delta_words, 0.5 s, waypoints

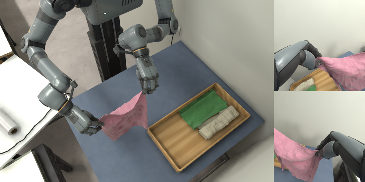R -164 811 312, 58 81 9, 45 -22 -87, 0, tips 16 41 125, 24 51 125, 6 49 125, -13 48 121. L 22 735 428, -1 92 -39, -48 34 81, 0, tips 15 -45 121, 24 -54 124, 6 -55 124, -13 -51 121. Base. Camera 1938, -1 87 50, 100 1 0

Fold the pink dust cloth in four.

R right 29 up 6 away 36 tipnear 4 cw 2 tipleft 5t504530487i498483493m500492496r499501500 L right 39 down 27 away 41 tipaway 4 ccw 1 tipright 3t504481491i499514494m500505498r500500500 B500500500
